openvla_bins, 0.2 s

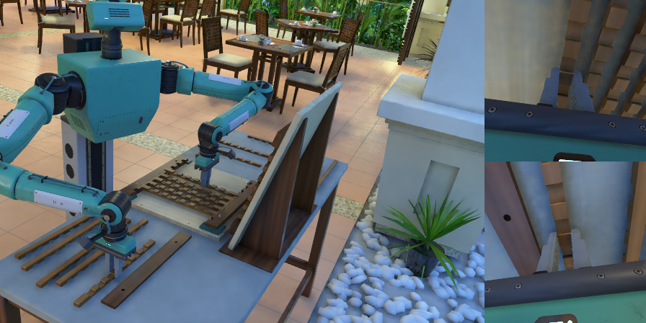R -359 307 1238, -13 89 43, -90 -29 33, 17. L -144 81 1711, -13 89 43, -43 34 -84, 17. Base. Camera 863, 13 -90 -43

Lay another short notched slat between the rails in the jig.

128 128 128 128 128 128 21 128 129 129 128 128 128 18 128 128 128
